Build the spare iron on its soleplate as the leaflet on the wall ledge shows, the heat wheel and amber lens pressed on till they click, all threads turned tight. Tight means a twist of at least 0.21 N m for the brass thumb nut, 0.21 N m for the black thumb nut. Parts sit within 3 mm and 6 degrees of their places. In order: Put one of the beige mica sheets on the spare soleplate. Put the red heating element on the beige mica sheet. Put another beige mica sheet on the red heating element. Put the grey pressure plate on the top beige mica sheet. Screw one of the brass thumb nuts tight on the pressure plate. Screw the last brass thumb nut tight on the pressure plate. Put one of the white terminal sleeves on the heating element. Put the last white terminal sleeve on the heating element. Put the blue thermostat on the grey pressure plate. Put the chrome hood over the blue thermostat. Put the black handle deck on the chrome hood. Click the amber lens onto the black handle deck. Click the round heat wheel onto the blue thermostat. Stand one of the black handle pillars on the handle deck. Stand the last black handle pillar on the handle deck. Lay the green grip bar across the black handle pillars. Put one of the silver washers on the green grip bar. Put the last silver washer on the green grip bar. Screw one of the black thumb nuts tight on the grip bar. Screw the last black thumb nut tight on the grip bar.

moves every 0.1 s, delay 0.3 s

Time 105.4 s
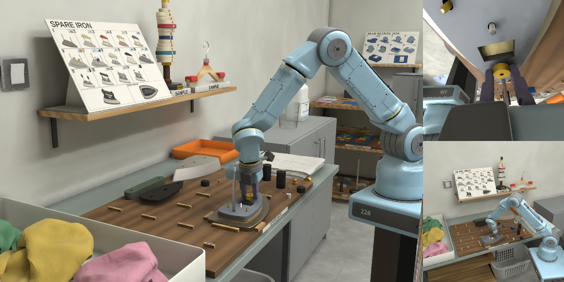C512 R531612562513597522413500550026e579502556

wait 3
R499500499500509500500
R499500498500518500500
R498500497500523500500
R498500498501522500510
R499500498501514500503
R499500499500505500500
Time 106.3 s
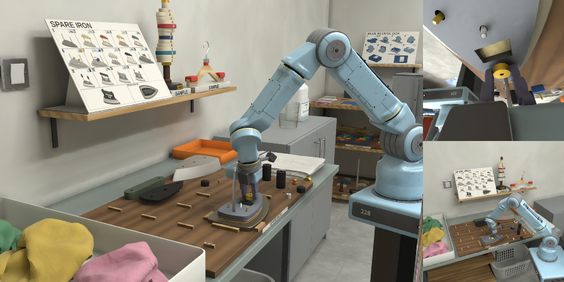C512 R531612562515597520420500561026e578503556

R494500498
R491500496
R495501492500498500500
R502501492500495500500
R514501504500494500500
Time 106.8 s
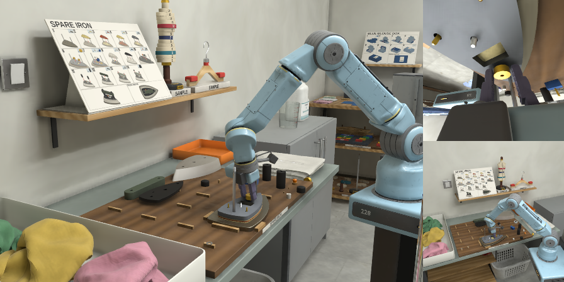C512 R529612561520597516436500576029e577505555

R522500518500494500500
R515500519500495500500
R500501510500495500500
R485501494500494500500
R481501481500494499500
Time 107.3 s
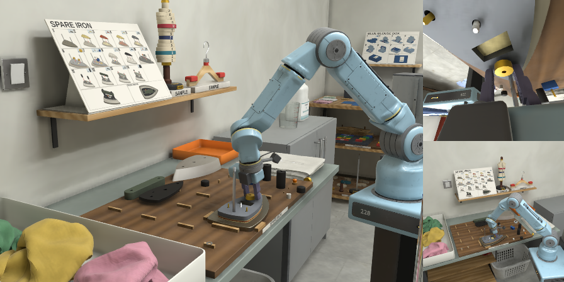C512 R534612563518597518429500570030e578503556

R488501481500494500500
R503501491500494500500
R516499509500494501500
R518499523500495500500
R511499523500496499500
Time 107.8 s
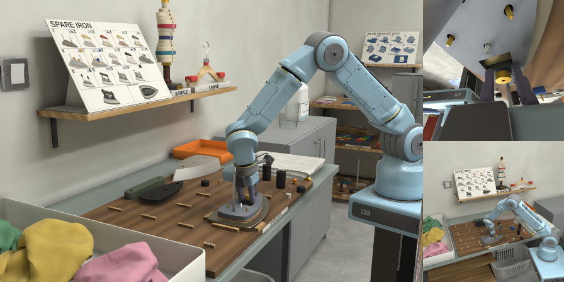C512 R529613558516597520422500562029e577505554

R498500510500495500500
R487501491500494500500
R484501477500494500500
R490500479
R503500491
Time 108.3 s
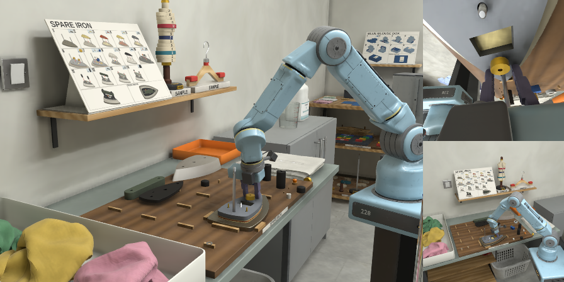C512 R533612566514597521416500554029e579502558

R515500510
R516500524
R509500523500501499500
R498500509
R486500490
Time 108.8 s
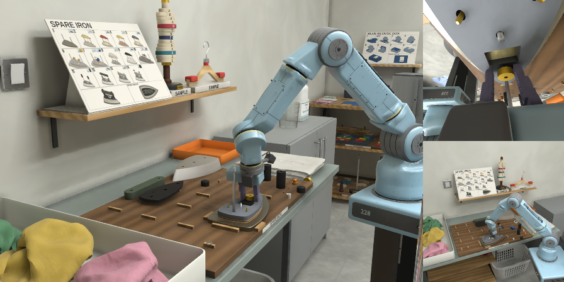C512 R532613562512597522413499549031e579502555

R484500476
R490500478
R503500492
R514500510
R516500524
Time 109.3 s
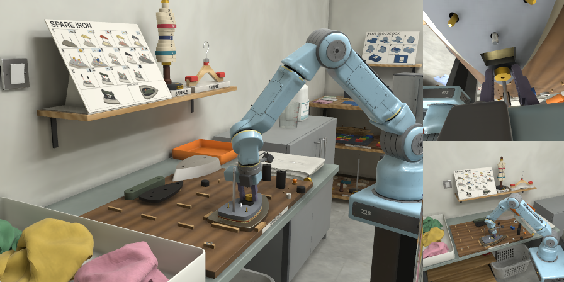C512 R529612559513597522413500550029e578503556

R509499523
R498499509
R487500489
R484501476
R490501478
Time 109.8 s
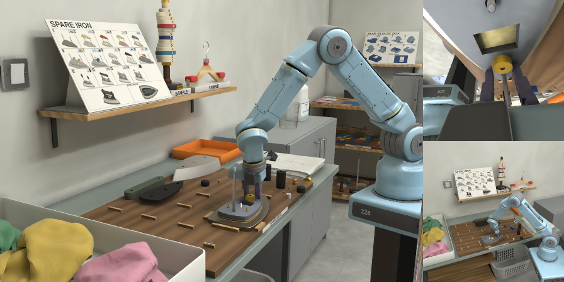C512 R534612566512597522413500550029e579501558

R502500491
R514500510
R516500524
R510500523
R498500509
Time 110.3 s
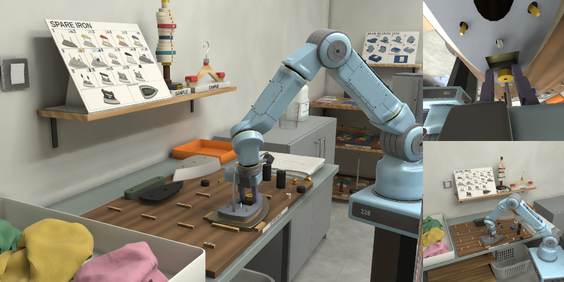C512 R530612559513597522413500550029e578503554

R487500490
R483500477
R485500481
R492500494
hold
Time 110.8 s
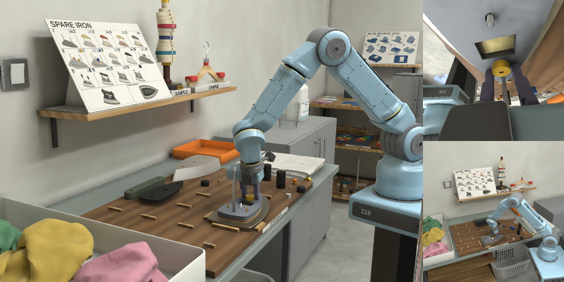C512 R531612563513597522413501550029e578502557

hold
R504500498
R509500498
R515500510
R516500524
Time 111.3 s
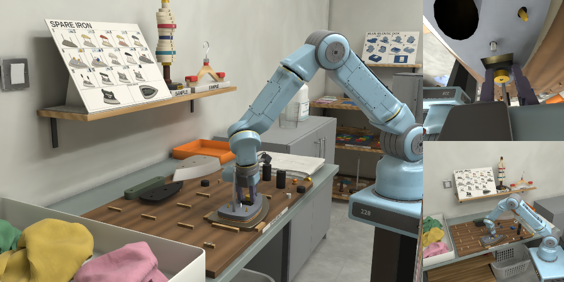C512 R528612559513597522413500550029e577504555

R509500523
R498500509
R487500490
R484500476
R490500478
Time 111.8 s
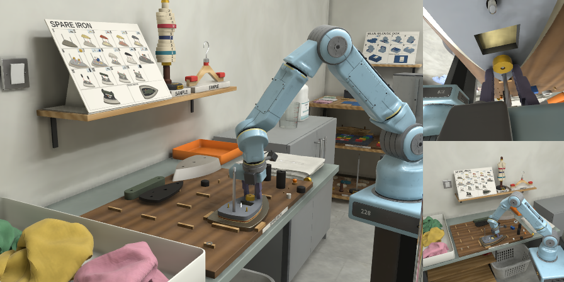C512 R534612566512597522413500550029e579501558

R502500491
R514499511
R516499524
R509500522
R498500509
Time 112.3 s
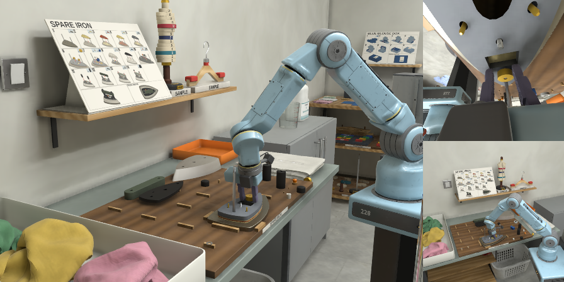C512 R530612559512597522413500549031e578503555

R486500490
R485500476
R490500478
R502500491
R514500511
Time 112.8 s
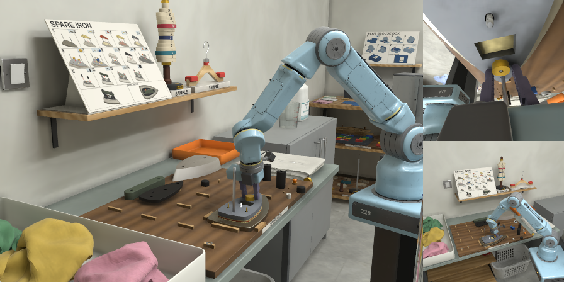C512 R531612563513597522413501550029e578502558

R516500524
R510500522
R498500509
R486500490
R484500477e495510485
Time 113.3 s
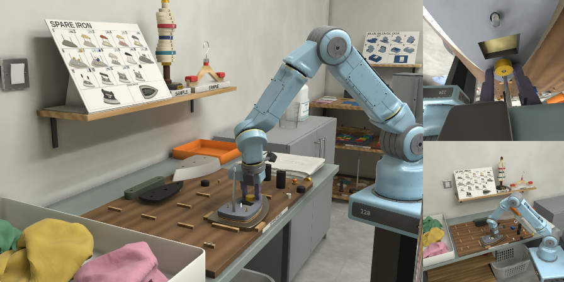C512 R533612564512597522413500549031e579501557

R490500478
R502500491
R514500510
R516500524
R511500525
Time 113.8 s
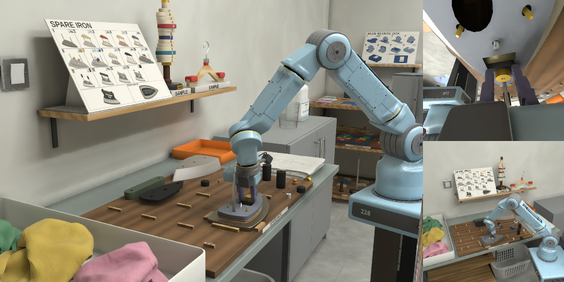C512 R529612559513597522413500550029e578504554

R499500512
R487500490
R484500476
R489500476
R501501488
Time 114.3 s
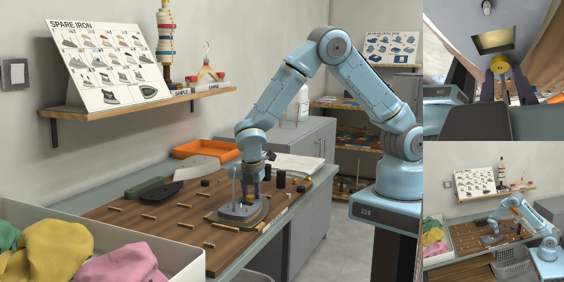C512 R532612566513597522413501550029e579501558

R513500509
R516499524
R510500523
R499500510
R487501491
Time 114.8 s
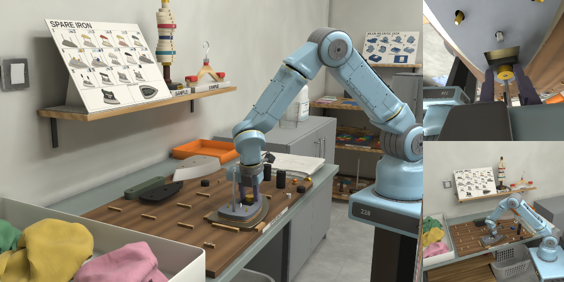C512 R532612562512597522413500549031e579502555

R484500476
R489500476
R502500489
R514500510
R516499524
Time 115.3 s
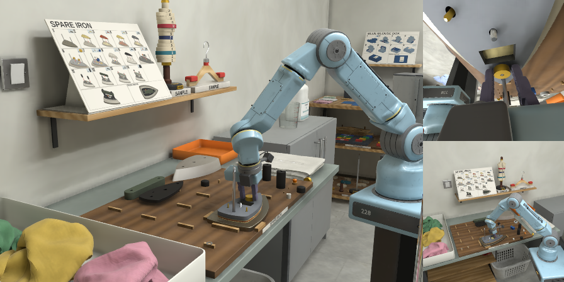C512 R529612560513597522413500550029e578503556

R512500528
R500500514
R493501496
R494500487
R494500488
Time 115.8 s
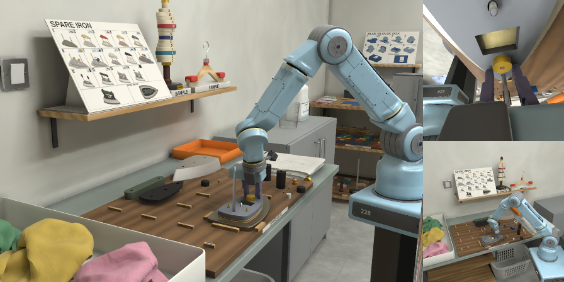C512 R533612566512597522413500549029e579501558

hold
hold
hold
R500500500500500500471
hold
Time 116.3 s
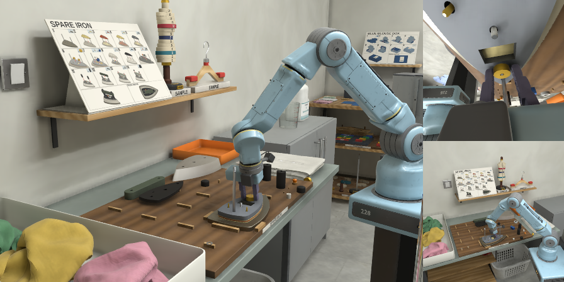C512 R531612562513597522413500550029e578503556

hold
hold
hold
hold
R501500500500501500500
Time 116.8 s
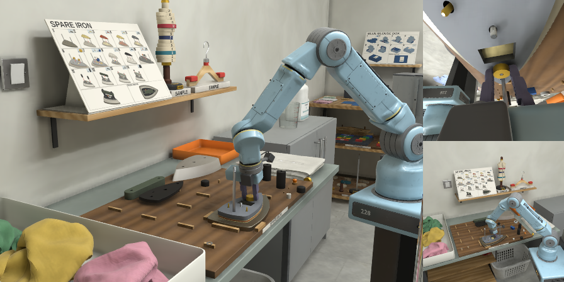C512 R531612562513597522413500550025e578503556

R500500499500509500500
R500500498500517500500
R500500500500497500500
hold
hold
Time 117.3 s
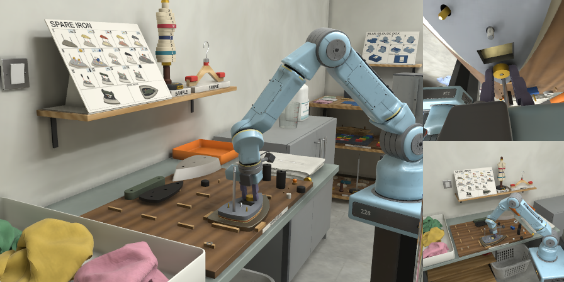C512 R531612562514597521417500556025e578503556

hold
hold
R500500500500503500500
R500500500500505500500
R500500500500505500500
hold
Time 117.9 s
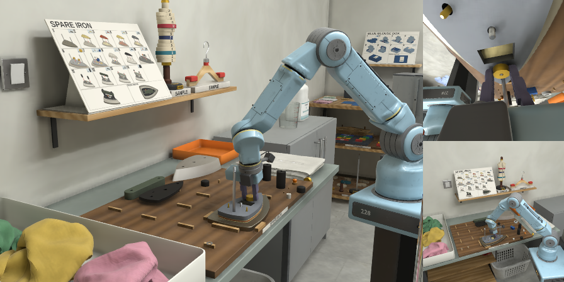C512 R531612562513597522414500551025e578503556

hold
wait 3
R500500500500502500510
hold
hold
hold
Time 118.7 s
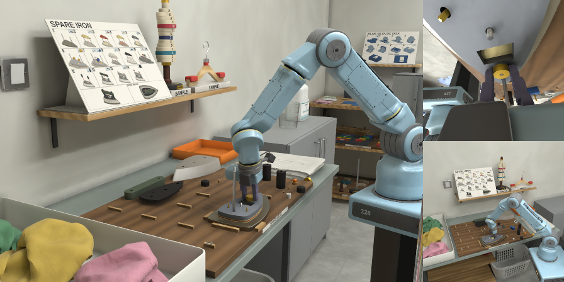C512 R531612562514597522416500554025e578503556

hold
hold
R501483500
R502465501499500500500
R509453510494501504500
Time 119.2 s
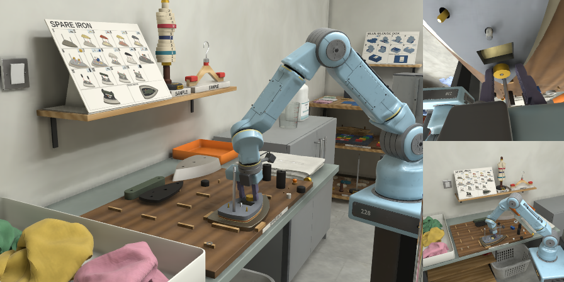C512 R531612562514597521417500555035e578503556

R516454522488503508500
R524466536486503509500
R528484543488503508500
R529499544489502508500
R528508544490502507500
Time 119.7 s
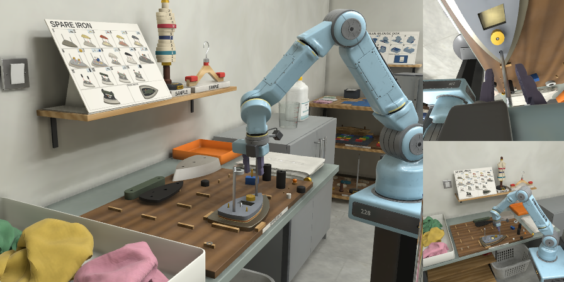C512 R536593569506599509418500558035e591490565

R527512542491502506500
R525513539492502505500e510497528
R525512536494502505500e508499527
R525513534495502505500
R525513532494501504500
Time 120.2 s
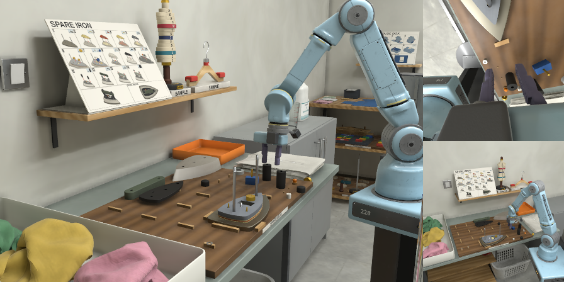C512 R550594590494599491420500560035e605481586

R526513531495501504500
R527514532495501504500
R529515531495501504500
R529515532496501503500
R530515531496501503500
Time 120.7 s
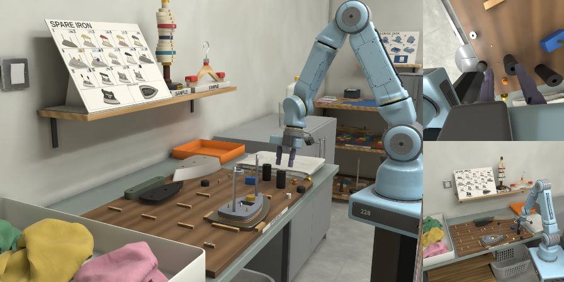C512 R565601609485597481422500563035e610481603

R530516531495501504500
R530517531494501505500
R528516529493501506500
R524515527491502508500
R518513521490503508500
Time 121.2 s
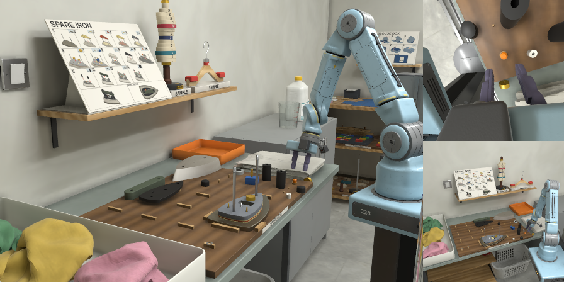C512 R581610626478594473423500564035e619486626

R509508512494502505500
hold
hold
hold
hold
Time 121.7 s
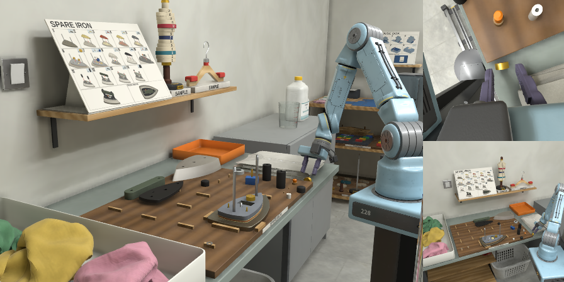C512 R593617638465585461425500567035e634496647

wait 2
R500505499499499502500e508508511
R501512499497499503500e516517522
R501517500e516522525
R500518500499500501500e511521521
R499512500e506513513
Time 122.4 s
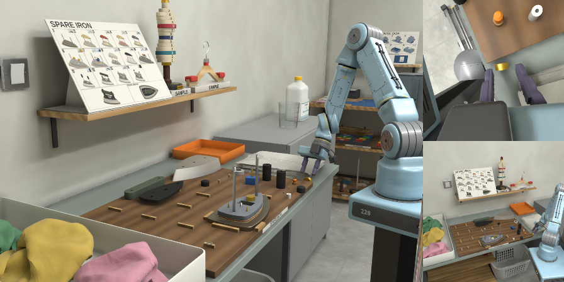C512 R592617638465585461425500566035e636498649

R499505500500500500465
hold
R500500501
R500500501
hold
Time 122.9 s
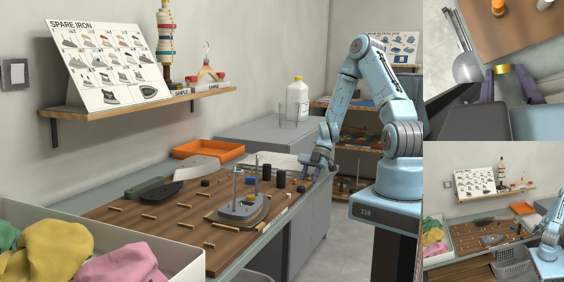C512 R592625638463583458425500566033e640507658

hold
hold
hold
R500482500
R498465499501500500500
R487463492506502495500e488461457
